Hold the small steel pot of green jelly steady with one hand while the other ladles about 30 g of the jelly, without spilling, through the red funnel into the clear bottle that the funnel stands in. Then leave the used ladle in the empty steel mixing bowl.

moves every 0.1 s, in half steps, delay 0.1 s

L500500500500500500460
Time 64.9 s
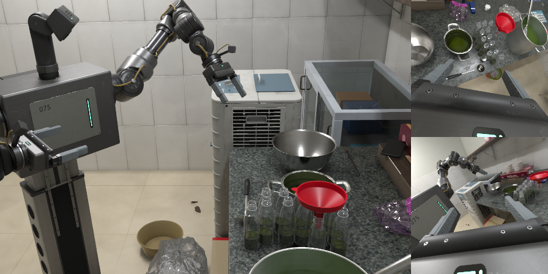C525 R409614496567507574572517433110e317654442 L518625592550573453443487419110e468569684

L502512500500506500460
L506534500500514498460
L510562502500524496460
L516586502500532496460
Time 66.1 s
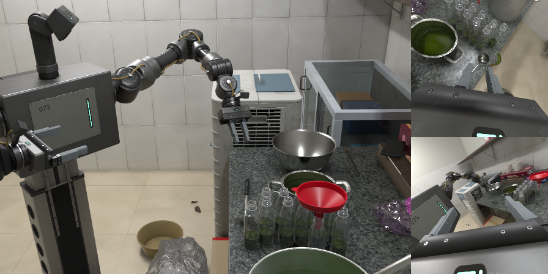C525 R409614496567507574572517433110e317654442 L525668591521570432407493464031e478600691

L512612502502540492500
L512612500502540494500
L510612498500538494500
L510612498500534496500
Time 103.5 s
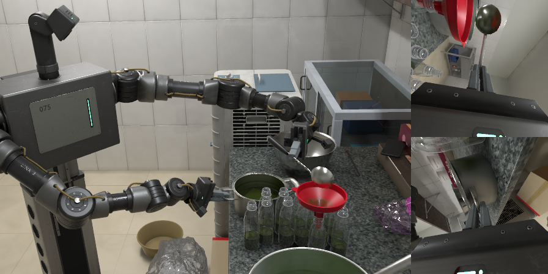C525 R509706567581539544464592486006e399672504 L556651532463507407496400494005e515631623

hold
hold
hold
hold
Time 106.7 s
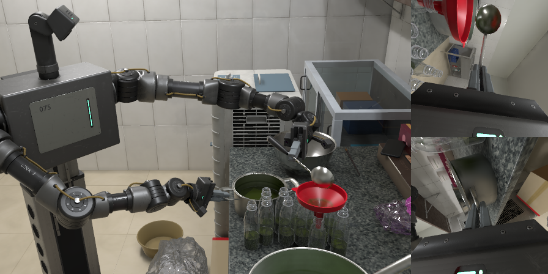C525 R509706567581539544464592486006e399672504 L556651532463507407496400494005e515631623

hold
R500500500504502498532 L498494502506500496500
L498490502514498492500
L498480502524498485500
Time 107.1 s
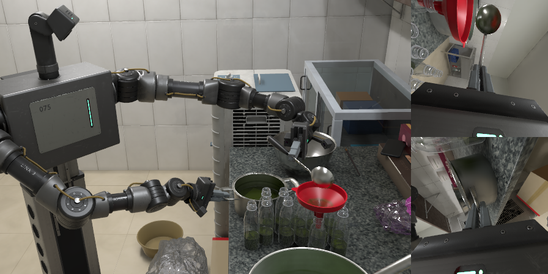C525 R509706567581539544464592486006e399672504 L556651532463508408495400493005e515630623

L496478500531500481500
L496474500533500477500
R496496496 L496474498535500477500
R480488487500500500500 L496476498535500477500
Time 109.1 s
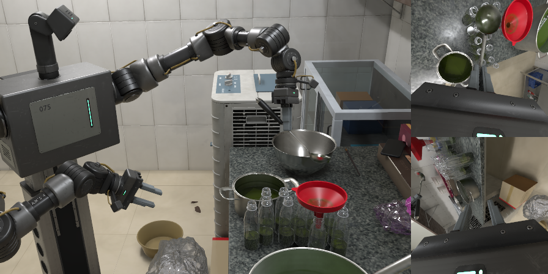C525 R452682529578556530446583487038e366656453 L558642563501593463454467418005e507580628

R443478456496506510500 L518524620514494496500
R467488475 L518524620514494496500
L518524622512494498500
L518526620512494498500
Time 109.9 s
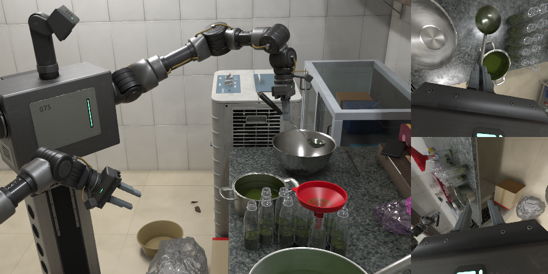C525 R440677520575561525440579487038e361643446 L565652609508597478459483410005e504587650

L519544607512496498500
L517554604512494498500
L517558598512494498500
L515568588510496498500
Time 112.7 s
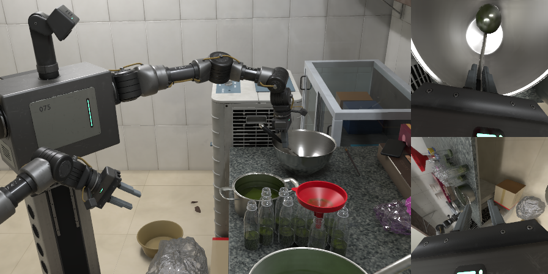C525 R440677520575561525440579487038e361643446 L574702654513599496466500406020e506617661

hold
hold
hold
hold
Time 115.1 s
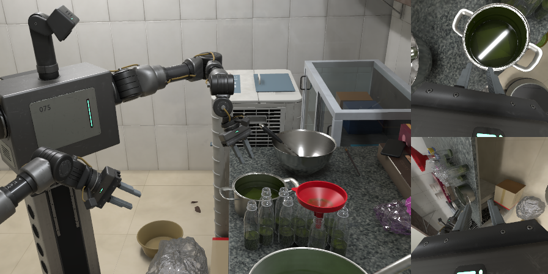C525 R440677520575561525440579487038e362643446 L527688596540589477417525451034e499617672

L423516412526520489500e580426287
L423522412524520491500e555432258
L427526418522518491500e526440251
L440526434518514493500e497454278
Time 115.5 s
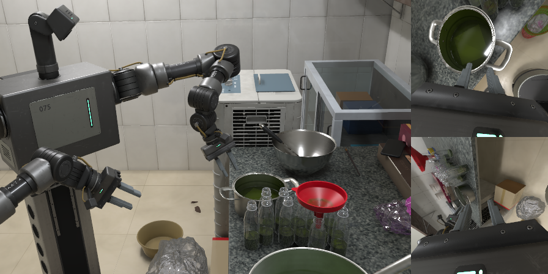C525 R440677520575561525440579487038e361643446 L512691580544589485413537468034e513603633

L454522451514510496500e483470330
L475514473508506498500e483482402
L490504490e493492464
hold
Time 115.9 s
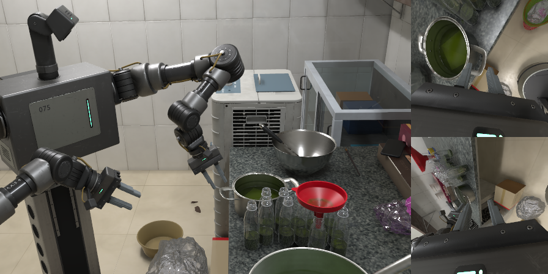C525 R439677519575561525440579487038e361643446 L503696569546588491413544478034e511596599

hold
hold
hold
hold
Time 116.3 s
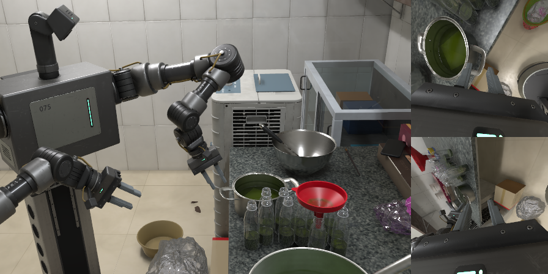C525 R440677520575561525440579487038e361643446 L503696570546588491413543479034e511596598

L502500500
L502500500
hold
hold
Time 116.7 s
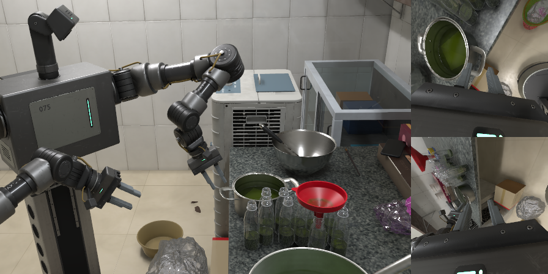C525 R440677520575561525440579487038e361643446 L503696569546588491413543479034e511596599

L504514498
L508532498
L514546500
L516548500500502500500
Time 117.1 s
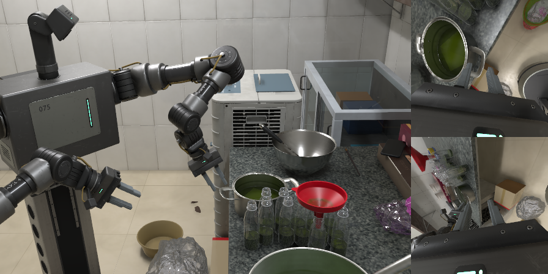C525 R439677520575561525440579487038e361643446 L504698569546588491413544479034e512598599

L516544500
L514534498
L508518498
hold
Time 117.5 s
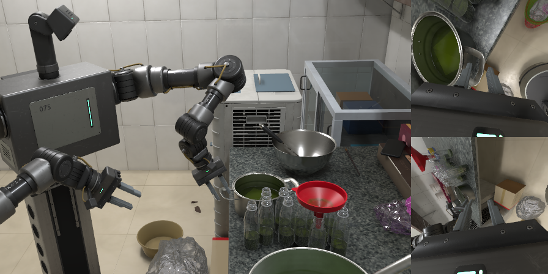C525 R440677520575561525440579487038e361643446 L507707569546588491412544479034e514606601

hold
hold
L500500500
L500500500500500500466
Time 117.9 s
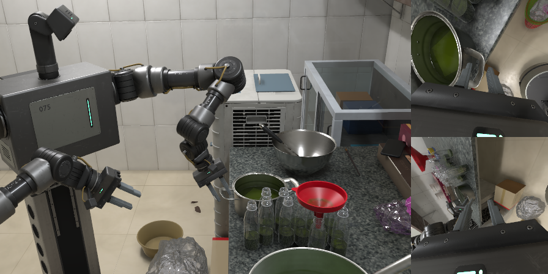C525 R440677520575561525440579487038e361643446 L507707569546588490412544479034e514607602

hold
hold
hold
hold
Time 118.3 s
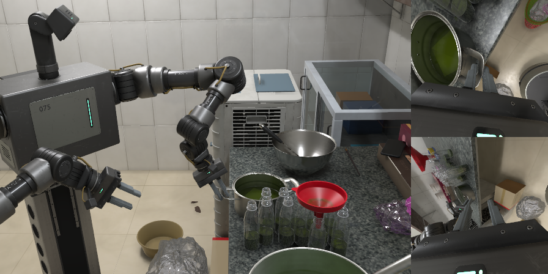C525 R440677520575561525440579487038e361643446 L507708569546588491412543479011e514607602

hold
hold
hold
hold
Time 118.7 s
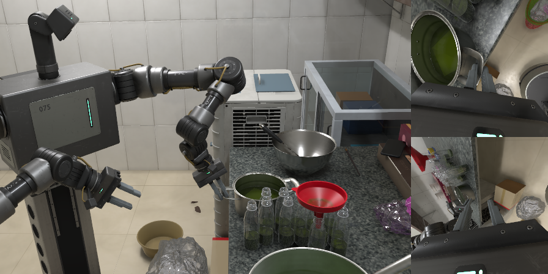C525 R440677520575561525440579487038e361643446 L507708569547588491413544479011e514607601

L502498500
L510498508500506502500
L522498515500510502500
L537500523500514502500
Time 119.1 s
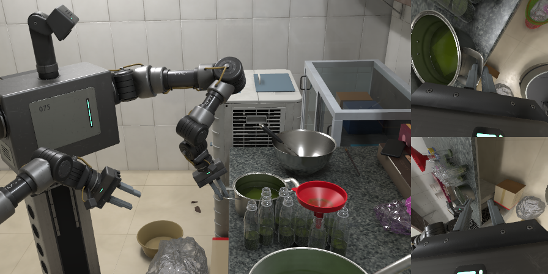C525 R439677520575561525440579487038e361643446 L507708569547588490413544480011e514607602

L545500529500516502500e506526626
L549500531500516502500e498538640
L553500530500514502500e490542636
L557498528500514502500e480526621
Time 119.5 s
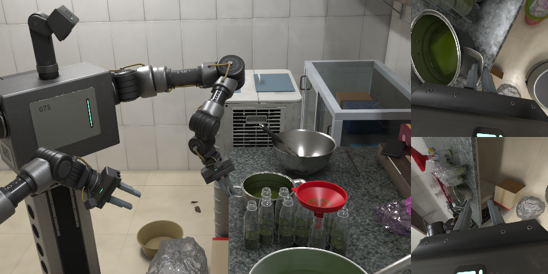C525 R440677520575561525440579487038e361643446 L515708573545588486411544489011e516612623

L559498526500514502500
L561498524500512500500
L563498520500510500500
L563498516498510500500
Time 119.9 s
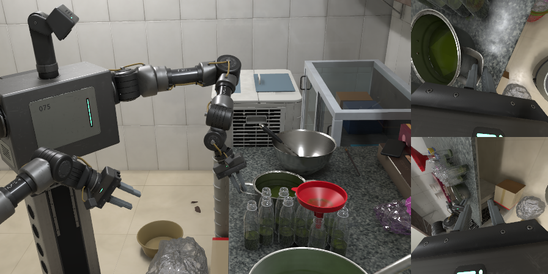C525 R439677520575561525440579487038e361643446 L525708578543588481410544499011e512616643

L562498514500508502500
L564498510500506502500
L562498506500504502500
L560498502
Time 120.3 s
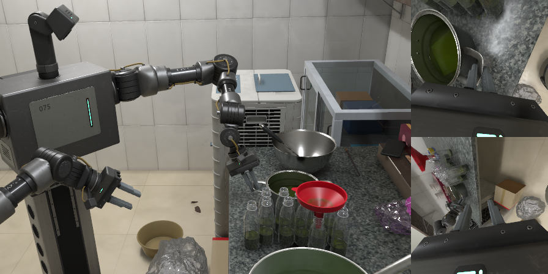C525 R439677520575561525440579487038e361643446 L537708581542588478410544505011e510617651

L556498500
L548498499
L536498499
L520498499
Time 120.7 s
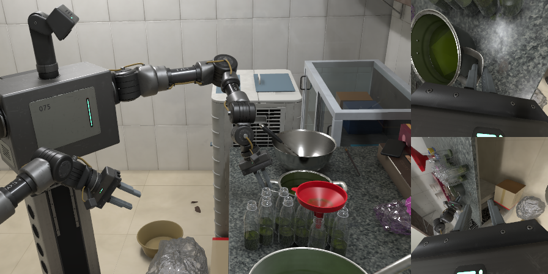C525 R440677520575561525440579487038e361643446 L548708581541588477410544506011e510617651

hold
hold
L502500500500500500525
hold
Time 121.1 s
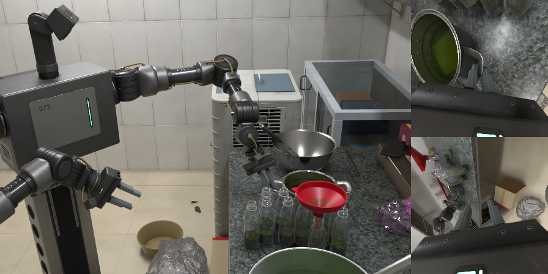C525 R440677520575561525440579487038e361643446 L550707581542588477410544506011e510617651

L500500500
hold
hold
hold
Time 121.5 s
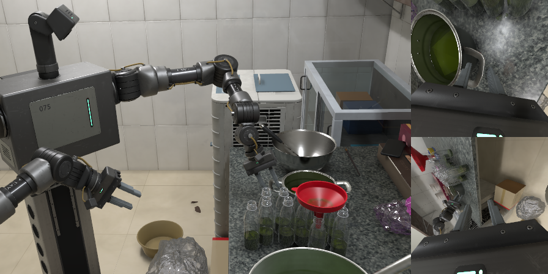C525 R440677520575561525440579487038e361643446 L550708581542588477410544506036e510617651

L498496500
L492482504
L482464509
L472444515
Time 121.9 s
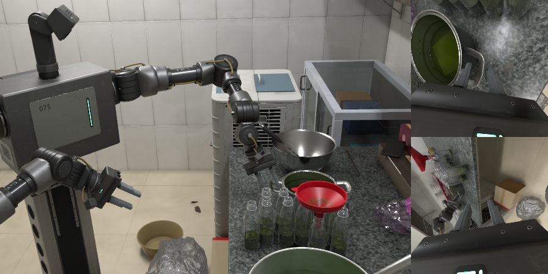C525 R440677520575561525440579487038e361643446 L550707581542588477410544506036e510617651

L465432517498500498500
L457424521492500496500
L451422524488500492500
L447422526482500489500
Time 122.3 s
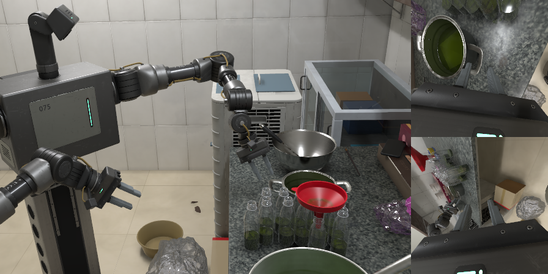C525 R440677520575561525440579487038e361643446 L544694584543587475411545505036e506615659

L445424524480500487500
L453438521482500489500
L466454515488500492500
L482476507494500496500
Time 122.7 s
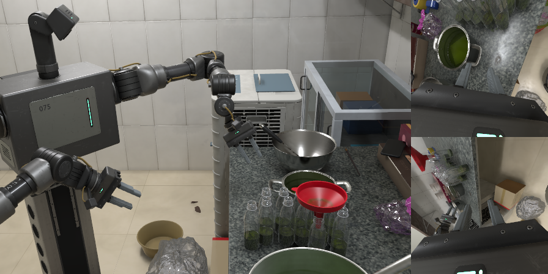C525 R440677520575561525440579487038e361643446 L534680589549580465415552499036e498617673

hold
hold
hold
hold
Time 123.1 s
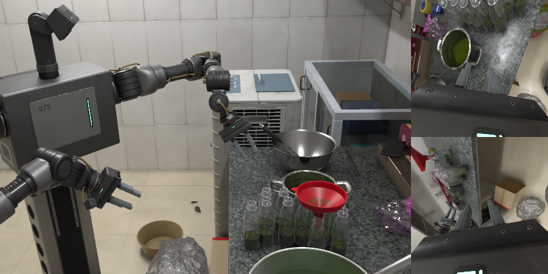C525 R440677520575561525440579487038e361643446 L532677589551578463416553497036e496618676

hold
hold
L500500502
hold
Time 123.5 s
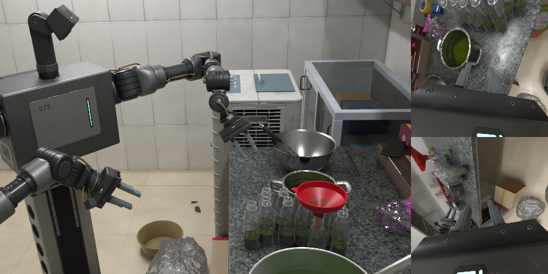C525 R440677520575561525440579487038e361643446 L532677589550578463416553497036e496618676

hold
hold
hold
hold
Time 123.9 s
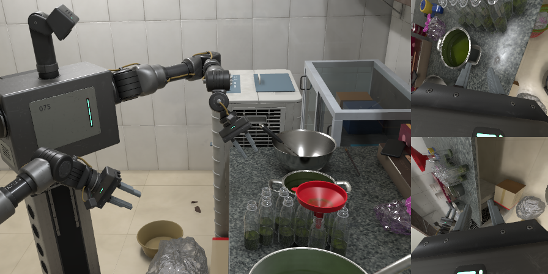C525 R440677520575561525440579487038e361643446 L532677590550578463415553497036e495618676

hold
hold
hold
hold
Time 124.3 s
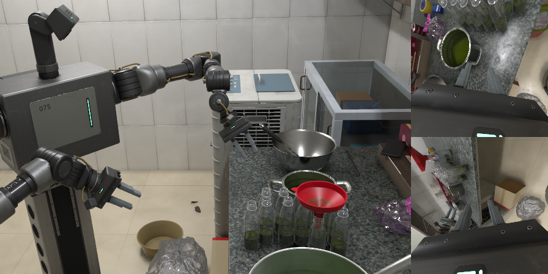C525 R440677520575561525440579487038e361643446 L532677590550578463415553497036e495618676

hold
hold
hold
hold
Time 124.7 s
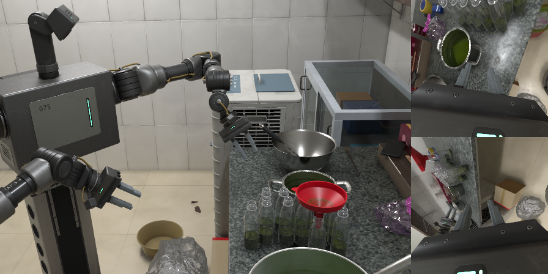C525 R440677520575561525440579487038e361643446 L532677590550578463415553497036e495618676

hold
hold
hold
hold
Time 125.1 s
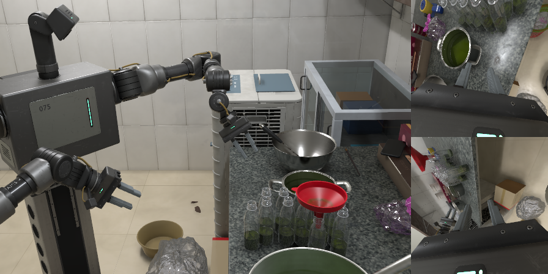C525 R440677520575561525440579487038e361643446 L532677590550578463415553497036e495618676

done
